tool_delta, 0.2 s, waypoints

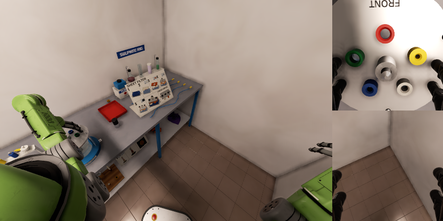R 680 464 173, 53 82 22, 39 0 -92, 126, tips 18 -74 147, 18 74 147, -18 74 147, -18 -74 147. L -582 578 368, 1 100 -2, -71 0 -71, 126, tips 18 70 147, 18 -74 147, -18 -72 147, -18 71 147. Base. Camera 1584, 0 70 71, 100 0 0

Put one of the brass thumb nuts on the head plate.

R500500500500500500500t500500500i500500500m500500500r500500500 L499500500500500500499t500500500i500503500m500501500r500500500 B500500500
